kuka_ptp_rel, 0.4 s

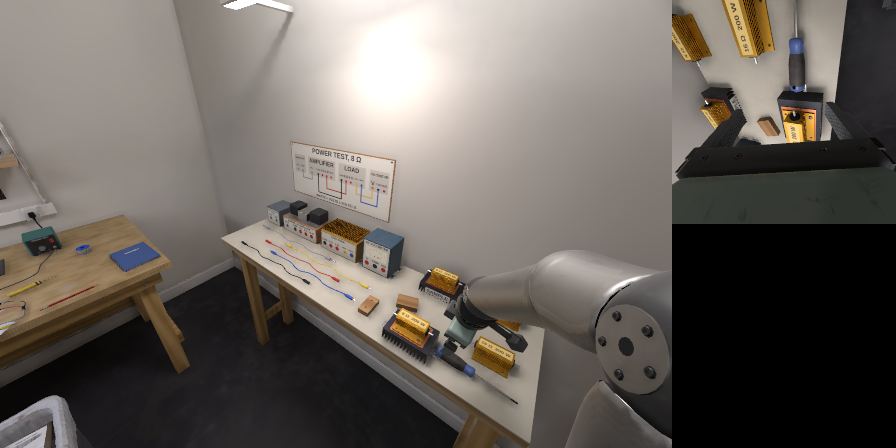R joints 15 6 6 127 -2 21 -64, 494 -78 144, 42 -7 -91, -75 54 -39, 110. Torso joints 494. Base. Camera 23 163 684, 87 12 -47, 14 -99 0

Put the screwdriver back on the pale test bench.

END
